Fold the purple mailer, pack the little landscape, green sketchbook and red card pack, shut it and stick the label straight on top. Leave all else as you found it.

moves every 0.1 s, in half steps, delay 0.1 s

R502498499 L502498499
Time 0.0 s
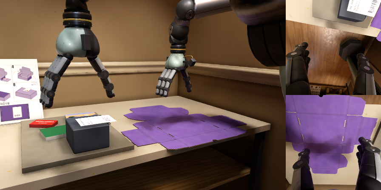C511 R536538470500600501418500442126t500425645i523574647m500574647r477574647e609447462 L466524375499600500581500558126t500576645i523426647m500426647r477426647e494435306

R502494499 L502492499
R502480499e496484499 L502480499e498482506
R504462499e496466499 L504462499e498464506
R504450501e496456499 L504450499e499454504
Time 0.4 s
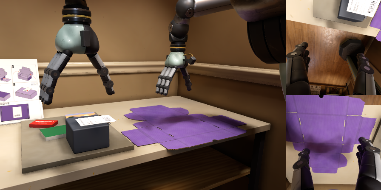C511 R536535470500600501418501442126t500425645i523574647m500574647r477574647e609446462 L466521375500600500581500558126t500576645i523426647m500426647r477426647e495434306

R504448499e497456497 L504446499e501452504
R502450499e497458497 L502450501e500454506
R502456499e496462499 L502456501e498458506
R502466501e496464501 L502464499e495462505
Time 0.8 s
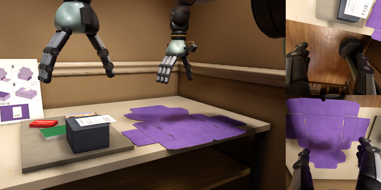C511 R536524470500600501418501442126t500425645i523574647m500574647r477574647e609435462 L466510375500600500581500558126t500576645i523426647m500426647r477426647e495424306

R502482501e495476503 L502480499e493474504
hold
hold
hold
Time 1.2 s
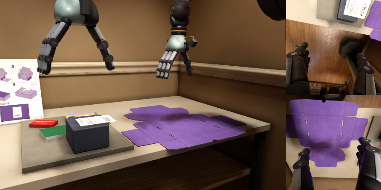C511 R536521470500600501418500442126t500425645i523574647m500574647r477574647e609430462 L466507375500600500581500558126t500576645i523426647m500426647r477426647e494418306

hold
L504496499
B499504498
B498513495
B496524490
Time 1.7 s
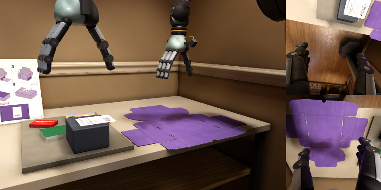C511 R536521470500600500418500443126t500425645i523574647m500574647r477574647e609430462 L466507375500600500582500558126t500576645i523426647m500426647r477426647e494418306

B493535485
B491545481
R500496494 B491552478
B491556476
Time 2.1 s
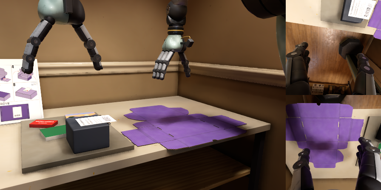C511 R531521463500600500416500446126t500425645i523574647m500574647r477574647e603430452 L458507371499600500584501554126t500576645i523426647m500426647r477426647e482418301

B490558475
B490558475
B490555476
R504498499 B491550479
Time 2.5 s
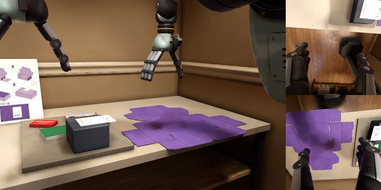C511 R521521451500600501412501453126t500425645i523574647m500574647r477574647e592430435 L440507365500600500588500548126t500576645i523426647m500426647r477426647e460418294

B492544481
B494535485
B496524490
B497513495
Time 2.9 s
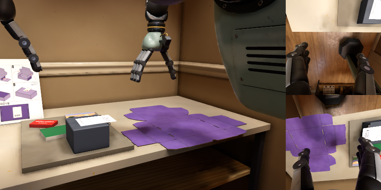C511 R512521442501600501409501458126t500425645i523574647m500574647r477574647e583430422 L427507361500600500590500543126t500576645i523426647m500426647r477426647e443418289

hold
hold
hold
hold
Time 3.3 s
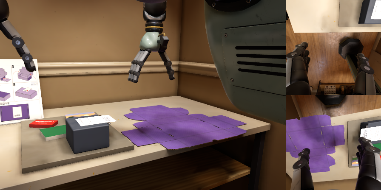C511 R512521441500600500409500459126t500425645i523574647m500574647r477574647e582430420 L426507360499600500591500542126t500576645i523426647m500426647r477426647e440418288

hold
hold
hold
hold
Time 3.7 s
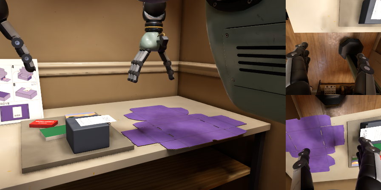C511 R511521441501600501409501458126t500425645i523574647m500574647r477574647e581430420 L425507360500600500591500542126t500576645i523426647m500426647r477426647e440418288

hold
hold
L499498496501498498500
L498498491502494499500
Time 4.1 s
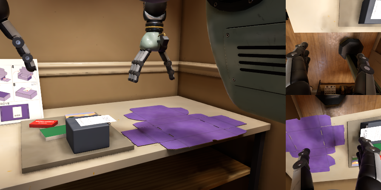C511 R511521441500600501409501459126t500425645i523574647m500574647r477574647e582430420 L426507360500600500591500542126t500576645i523426647m500426647r477426647e440418288

L497498489503492497500
L498498487503492497500
L496500484504490495500e498506485
L497502482504486493500e500508479
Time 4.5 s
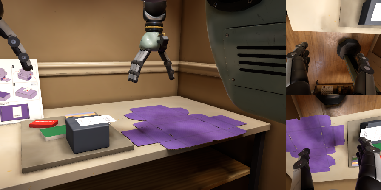C511 R511521441500600501409501459126t500425645i523574647m500574647r477574647e582430420 L424507358502600502588497547126t500576645i523426647m500426647r477426647e439420285

L497502480506484493500e496516476
L497504480507484491500e496520472
L498506479507482490500e494524471
L500508479506480487500e492530469
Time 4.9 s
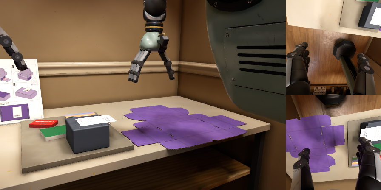C511 R511521441500600500409501459126t500425645i523574647m500574647r477574647e582430420 L423508355507599507582490556126t500576645i523426647m500426647r477426647e439424278

L502510480506480485500e492532471
L505514483507480483500e490536468
L508516486509480482500e490542470
L513520489508480479500
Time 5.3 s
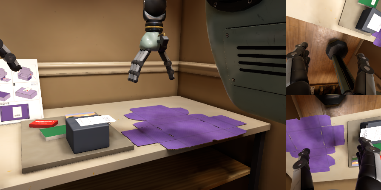C511 R511521441500600500409501459126t500425645i523574647m500574647r477574647e582430420 L423511351517597514571478567126t500576645i523426647m500426647r477426647e437431270

L518522495509482477500
L523522500507484477500e485556481
L527522506507484475500e484562485
L532524513505486474500e483558493
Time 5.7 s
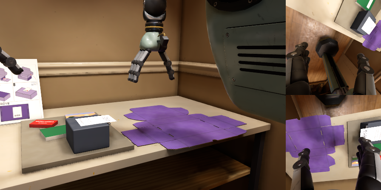C511 R511521441500600500409501459126t500425645i523574647m500574647r477574647e582430420 L426516350531592524556463574126t500576645i523426647m500426647r477426647e435442264

L538524519505488474500e482560503
R502498499 L543522525506492473500e481562507
L548518530504494472500e479564515
L551514533501496473500e479562523
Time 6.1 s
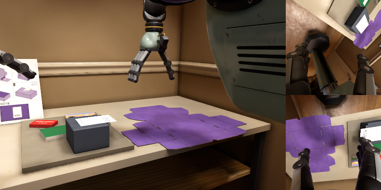C511 R511521441500600501409501459126t500425645i523574647m500574647r477574647e582430420 L434521354546583531540449576126t500576645i523426647m500426647r477426647e432455263

L554510538501498475500e480558532
L557508541499502475500e476554539
L561504542498504477500
L561500542495506480500
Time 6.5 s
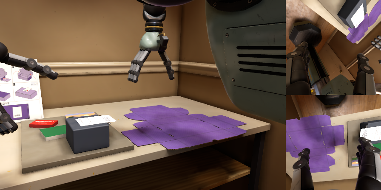C511 R511521441500600501409501459126t500425645i523574647m500574647r477574647e582430420 L446524363561572532528443577126t500576645i523426647m500426647r477426647e427467269

Re496502499 L561494542495508482500e481532559
L563490541492510483500e482520563
L566486544490512485500e481508574
L563488541488512490500e485504575
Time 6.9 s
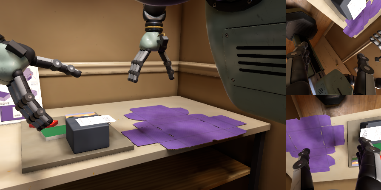C511 R511521441500600501409501459126t500425645i523574647m500574647r477574647e582430420 L458523372573564525524442578126t500576645i523426647m500426647r477426647e424473279

L554490536485508496500e488498571
L550492535478504498500e488490578
L544492535474500503500e494478579
L541496539468496510500e498466587
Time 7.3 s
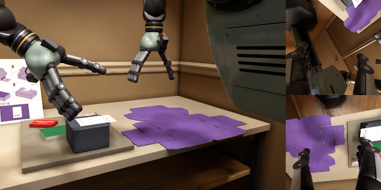C511 R511521441500600501409501459126t500425645i523574647m500574647r477574647e582430420 L470521380577563512526451583126t500576645i523426647m500426647r477426647e421473295

L534500541465492515500e503458590
L526502541463486521500e512452589
L516500540463482527500e516442584
L508500538466478532500e523440579
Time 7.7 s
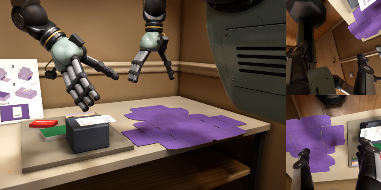C511 R511521441500600500409501459126t500425645i523574647m500574647r477574647e582430420 L477522389570571499524477594126t500576645i523426647m500426647r477426647e422464314

L500498535469474535500e529438573
L493496531473472536500e534436564
L485492529477470537500e537434559
L480490527481470536500e538438548
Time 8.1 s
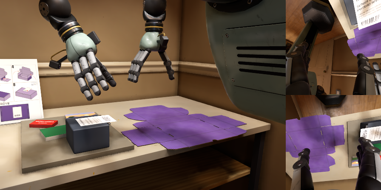C511 R511521441500600501409501459126t500425645i523574647m500574647r477574647e581430420 L476522397552585491508505600126t500576645i523426647m500426647r477426647e428450329

L476484524484470535500e541440545
L475482522488472534500e541444537
L474480519491474531500e541448532
L474478518494474527500e537454525
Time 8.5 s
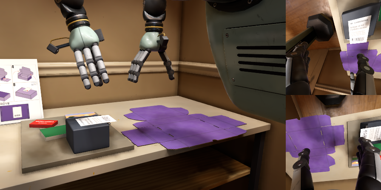C511 R511521441500600501409501459126t500425645i523574647m500574647r477574647e581430420 L470519403530595489482517597126t500576645i523426647m500426647r477426647e436437337

L475476516497476526500e535460523
L476478512497480524500e532466518
L481480509498484520500e529472515
L486482506500486515500e522478510
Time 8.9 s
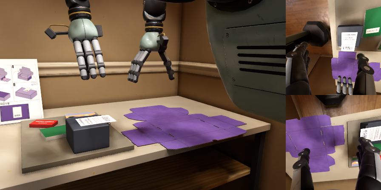C511 R511521441500600501409501459126t500425645i523574647m500574647r477574647e581430420 L463515406514599490462515591126t500576645i523426647m500426647r477426647e443428341

L488486505501490513500e518484509
L493490502500494508500e512490510
Le508496509
hold
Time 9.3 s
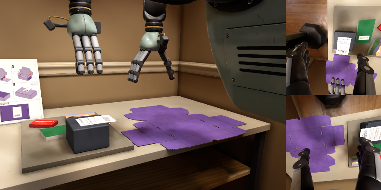C511 R511521441500600501409501459126t500425645i523574647m500574647r477574647e581430420 L460512408506599490454511588126t500576645i523426647m500426647r477426647e446424342

L502498499
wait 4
L505496497
hold
hold
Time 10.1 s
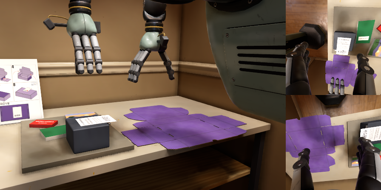C511 R511521441500600501409501459126t500425645i523574647m500574647r477574647e581430420 L460512408505599490454511588126t500576645i523426647m500426647r477426647e447424342

hold
R544512529498478499500t500503500i500497500m500497500r500497500 L534526533t500497500i500503500m500503500r500503500
R585524560498454499500t500506500i500494500m500494500r500494500 L564552566t500493500i500507500m500507500r500507500
R605528576496446499500t500509500i500491500m500491500r500491500 L578564583t500490500i500510500m500510500r500510500
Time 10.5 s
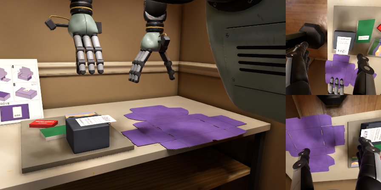C511 R514522443501600500412501453126t500425645i523573647m500573647r477573647e584430421 L462514410506599491454511588126t500575645i523427647m500427647r477427647e448425345

R605528576496446499500t500504501i500499500m500499500r500499500 L578564583t500496501i500501500m500501500r500501500
R599526568496446499500t500514503i500494502m500494502r500494502e556516522 L574562575t500486503i500506502m500506502r500506502
R598524565498446499500t500499500i500499500m500499500r500499500e555526526 L572562575t500501500i500502500m500502500r500502500
R597526567498448499500t500501498i500497499m500497499r500497499e547530524 L570560574t500499499
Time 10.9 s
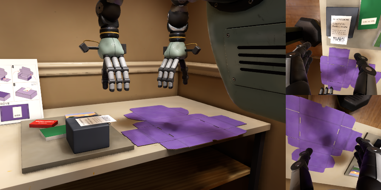C511 R537528460502600498438499421116t500433646i523567647m500567647r477567647e598431427 L479528429505599489454512588116t500567646i523433647m500433647r477433647e460434365

R597528569497448497500t500498498i500499499m500499499r500499499e540532520 L572562577t500501499i500498499m500498499r500498499
R599528570497446497500t500506500i500498500m500498500r500498500e536536519 L574564577t500486501i500505501m500505501r500505501
R599528570498444499500t500521502i500490502m500490502r500490502e530534517 L568558574504500501500t500502499i500500499m500500499r500500499
R597526567498446499500t500500499i500499500m500499500r500499500e525534515 L542532543t500500499i500501500m500501500r500501500
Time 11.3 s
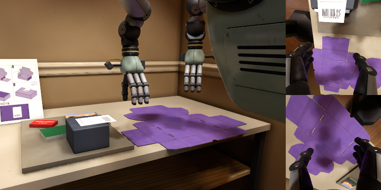C511 R558535475504600496474497403110t500435646i523563647m500563647r477563647e609437431 L495542446505599489453512588109t500563646i523436647m500436647r477436647e479447381

R595524567499446498500t500505500i500497500m500497500r500497500e516540515 L514508510t500491501i500505501m500505501r500505501
R593524566499446498500t500490498i500505499m500505499r500505499e506542514 Lt500503499i500499500m500499500r500499500
R592526564499446498500e502544513 Li500499499m500499499r500499499
R597526569499444498500i500503499m500503499r500503499e494548513 L497498497
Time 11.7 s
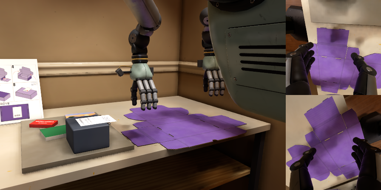C511 R579541490507600496514495401100t500442646i523560648m500560648r477560648e615445434 L500547452505599491453510588100t500558647i523440648m500440648r477440648e487452385

R592526564499450498500e482554513
R555514539500468500500e483540510
R518502511
R499494496502498499500
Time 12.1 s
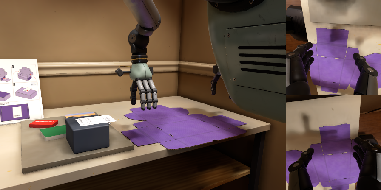C511 R597547503509600496546492412109t500436645i523563647m500563647r477563647e615454436 L500547452505599491453510588109t500564645i523437646m500437646r477437646e487452385

R496496493
hold
hold
R500498494 L497500495
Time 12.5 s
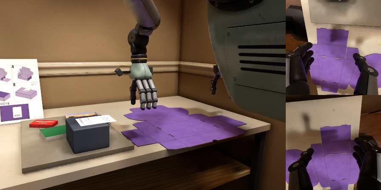C511 R597546503509600497547493412109t500436645i523563647m500563647r477563647e615453436 L500547452505599491453510588109t500564645i523437646m500437646r477437646e487452385

R498498491 L495500495
hold
hold
hold
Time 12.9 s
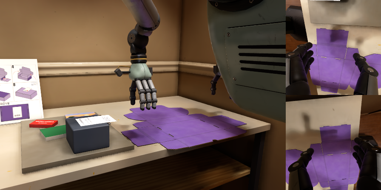C511 R597546503509600497547493412109t500436645i523563647m500563647r477563647e615453436 L500547452505599491453510588109t500564645i523437646m500437646r477437646e487452385

R494542498 L500542500
R489588501e471578513 L503582505
R485612502500498500500e462598510 L504602507e530590517
R487600502e460592503 L502592509500498500500
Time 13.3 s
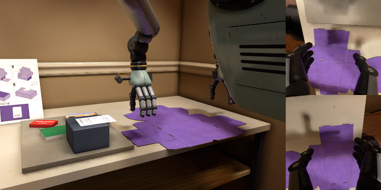C511 R596556503509600497547493412109t500436645i523563647m500563647r477563647e613461438 L500556452505599491453511588110t500564645i523437646m500437646r477437646e489459386

R493568496e469566499 L502564501
R496534491e482536499 L503532497
R498516491e488520499 L502518494
R500516492e486522498 L502518494
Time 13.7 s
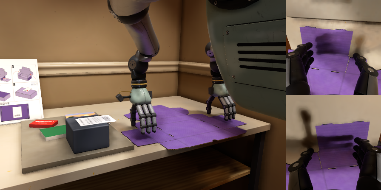C511 R594572504509600497547493412109t500436645i523563647m500563647r477563647e608473438 L500570454505599490453511587110t500564645i523437646m500437646r477437646e494471388

R499510496e486518498 L501510496
Re488512499
L500506494
R500504494t500499500
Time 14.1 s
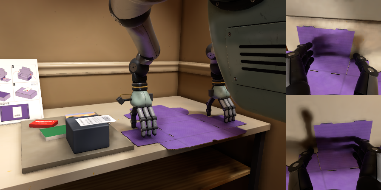C511 R594574504509600498547494412109t500436645i523563647m500563647r477563647e609475438 L501572454504600492452509587110t500564645i523437646m500437646r477437646e494473388

hold
R500504492t500498500 L502504492
R502504480 L510504486
R505502468 L521504477
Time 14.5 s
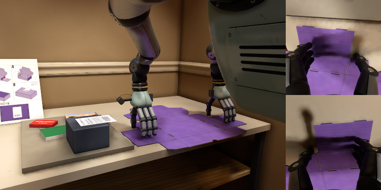C511 R594574504509600499547495412109t500436645i523563647m500563647r477563647e610475438 L501573454504600492452509587110t500564645i523437646m500437646r477437646e494473388

R510502463 L525502470t500499500
R517500463 L525502463
R525500457497498497500t500504501 L526500451t500496500
R533500451t500505501 L534500441497498497500t500495501
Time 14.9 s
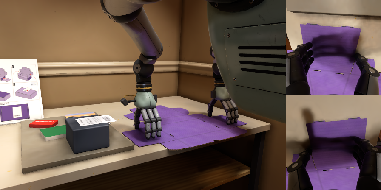C511 R595574498508600499547495412114t500431644i523563647m500563647r477563647e620471438 L505573450504600492452509587113t500568644i523437646m500437646r477437646e489470387

R536500446496498499500t500506501 L536500440t500495501
R534500447496498499500t500506501 L534498441498498499500t500495501
R529500458t500506502 L528498452t500495501
R521500469t500506502 L520500466t500496501
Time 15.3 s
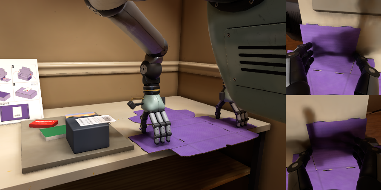C511 R602574489509600498549494413112t500433644i523563647m500563647r477563647e634468436 L512573439504600492451509587111t500566644i523437646m500437646r477437646e479467384

R512500481t500506502 L510500480t500497501
Rt500506501 L503500490
R502502494t500506501
hold
